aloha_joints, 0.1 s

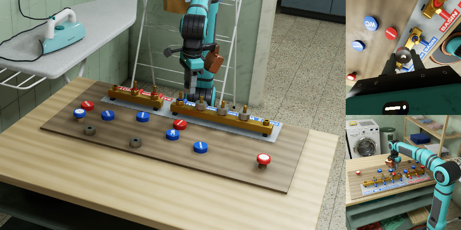R joints -21 -3 103 0 80 -118, 587 207 144, 0 1 -100, -65 -76 -1, 39. Base. Camera 2171 1005 1004, -77 -42 -48, -50 86 6
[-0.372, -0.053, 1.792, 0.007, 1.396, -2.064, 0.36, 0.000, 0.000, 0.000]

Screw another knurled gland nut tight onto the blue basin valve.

[-0.327, -0.090, 1.830, -0.004, 1.401, -2.648, 0.27, 0.000, 0.000, 0.000]
